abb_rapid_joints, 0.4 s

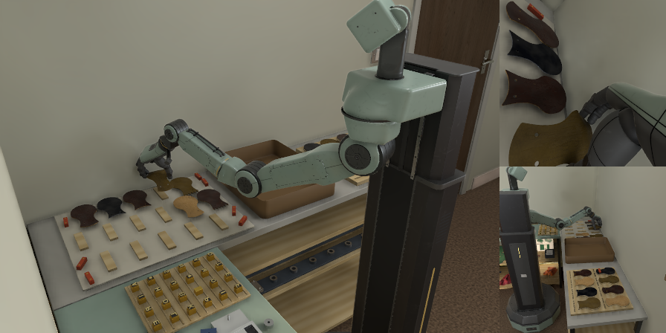R joints 67 56 57 -2 -70 -30, 395 -768 86, -24 -27 -93, 72 -70 2, 82, tips 19 7 149, 31 108 150, 8 108 150, -13 48 77. Torso joints 513. Base. Camera 859 710 879, -46 -76 -45, -85 52 -2
MoveAbsJ [67.0,55.8,56.7,-1.5,-69.7,-29.6], vmax, fine, tool0;
g_MoveTo 82.1;
Set_thumb [18.9,6.6,148.8];
Set_index [30.6,107.6,150.2];
Set_middle [8.1,107.9,149.8];
Set_ring [-13.3,48.4,76.6];
Set_torso [512.7];
Set_base [0.0,0.0,0.0];

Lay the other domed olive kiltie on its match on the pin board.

MoveAbsJ [71.0,55.3,69.7,0.3,-84.3,-34.6], vmax, fine, tool0;
g_MoveTo 79.9;
Set_thumb [18.7,7.8,148.8];
Set_index [30.4,105.4,150.4];
Set_middle [8.2,107.3,149.8];
Set_ring [-13.3,48.5,77.4];
